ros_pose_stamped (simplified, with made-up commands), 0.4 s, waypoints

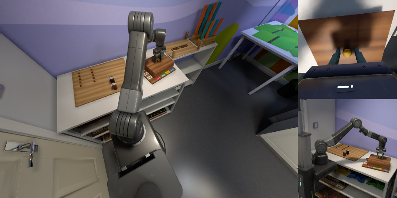R 564 -464 102, 0 0 -100, 21 -98 0, 46. Base. Camera -107 -32 720, 46 -22 -86, -44 -90 0
pose: {position: {x: 0.5641, y: -0.4643, z: 0.1019}, orientation: {x: 0.995, y: 0.104, z: 0.000, w: 0.000}}
gripper: {position: 0.0459}
base: {forward: 0.0000, left: 0.0000, turn_left: 0.000}

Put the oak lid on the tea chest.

pose: {position: {x: 0.5648, y: -0.4643, z: 0.1491}, orientation: {x: 0.994, y: 0.105, z: 0.000, w: 0.000}}
